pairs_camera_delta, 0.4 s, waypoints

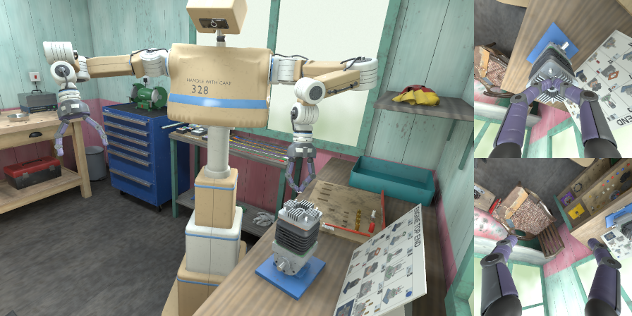R -492 -37 871, 25 97 1, 95 -25 18, 120, tips 0 -68 146, 0 68 147. L 200 95 879, -4 99 15, 100 2 8, 0, tips 0 8 146, 0 -8 146. Base. Camera 1519, 6 -93 -36

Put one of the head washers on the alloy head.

R: position x=+1 y=-2 z=+0 rotation rx=-0.1 ry=+0.0 rz=+0.0 thumb thumb_x=+0 thumb_y=+0 thumb_z=+0 index index_x=+0 index_y=+0 index_z=+0 | L: position x=-7 y=+10 z=-10 rotation rx=-0.2 ry=-0.2 rz=+0.1 grip=+1 thumb thumb_x=+0 thumb_y=-4 thumb_z=-2 index index_x=+0 index_y=+8 index_z=-3 | base forward=+0 left=+0 turn_left=+0.0
